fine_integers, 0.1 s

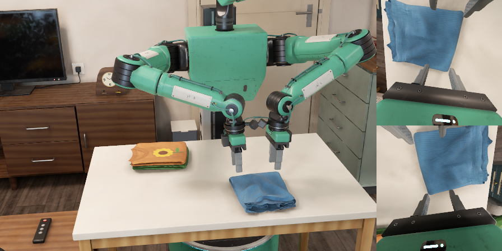R 594 -50 864, 7 5 -100, 100 2 7, 52. L 589 82 861, 7 -6 -100, -100 -3 -7, 52. Base. Camera 1918 -319 1586, -92 8 -39, 10 99 -3
59450,-5014,86419,21855,22308,1404,5179,58926,8181,86092,-22448,21851,-1456,5210,0,0,0

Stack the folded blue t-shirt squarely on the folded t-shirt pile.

57609,-4755,85278,21708,22189,1558,4829,57081,7889,85072,-22253,21774,-1585,4860,1,-1,0
